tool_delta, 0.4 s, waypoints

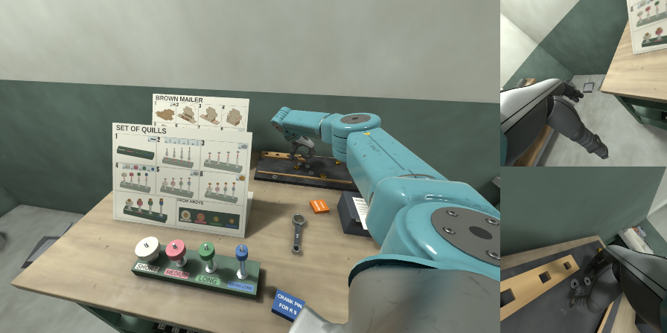R 215 452 656, -1 100 -1, 98 1 20, 17, tips 17 25 106, 17 69 107, 6 43 75. L -465 308 37, 0 100 0, 72 0 -70, 96, tips 15 12 123, 21 -106 124, 4 -106 125. Base. Head -46 36. Camera 1309, 0 59 81, 100 0 0

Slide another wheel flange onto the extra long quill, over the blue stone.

R500500506499500504499t500500500i500500500m500500500 L500500500 B500500500 E501500
